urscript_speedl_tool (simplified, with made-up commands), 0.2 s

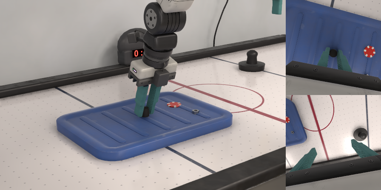R 392 175 1273, 0 100 0, 82 0 57, 110. L -4 410 1151, -19 94 28, 82 0 57, 25. Camera 454, -1 31 95, 100 2 0

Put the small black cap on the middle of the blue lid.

right: speedl(in_tool([0.000, 0.000, 0.000, 0.00, 0.00, 0.00]), a=5)
right: rq_move(0)
left: speedl(in_tool([-0.009, -0.004, 0.024, -0.03, 0.02, -0.01]), a=5)
left: rq_move(163)
